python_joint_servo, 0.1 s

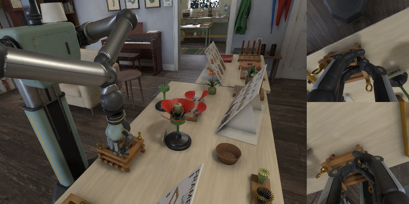R joints 101 29 -119 93 -66 8 -94, 557 -172 110, 0 0 -100, -37 -93 0, 0, tips 0 -4 143, 23 -4 143, 0 10 148, -23 -2 143. L joints 105 1 -119 101 -59 10 69, 444 -38 109, -1 0 -100, 50 87 -1, 0, tips 0 2 143, 23 7 141, 0 -10 147, -23 5 141. Torso joints 745. Base. Camera 919 -588 607, -39 79 -48, 91 41 -7
right.servo_j([1.771, 0.498, -2.070, 1.629, -1.154, 0.148, -1.641])
right.gripper.move(0.000)
right.move_thumb(0.000, -0.004, 0.143)
right.move_index(0.023, -0.004, 0.143)
right.move_middle(0.000, 0.010, 0.148)
right.move_ring(-0.023, -0.002, 0.143)
left.servo_j([1.837, 0.011, -2.074, 1.760, -1.029, 0.173, 1.208])
left.gripper.move(0.000)
left.move_thumb(0.000, 0.002, 0.143)
left.move_index(0.023, 0.007, 0.141)
left.move_middle(0.000, -0.010, 0.147)
left.move_ring(-0.023, 0.005, 0.141)
torso.move(0.745)
base.move(0.000, 0.000, 0.000)

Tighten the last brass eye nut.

right.servo_j([1.746, 0.513, -2.028, 1.625, -1.182, 0.124, -1.406])
right.move_thumb(0.000, 0.008, 0.136)
right.move_index(0.023, -0.006, 0.142)
right.move_middle(0.000, -0.006, 0.141)
right.move_ring(-0.023, -0.003, 0.143)
left.servo_j([1.865, -0.008, -2.107, 1.759, -0.990, 0.192, 0.927])
left.move_thumb(0.000, -0.016, 0.131)
left.move_middle(0.000, 0.007, 0.140)
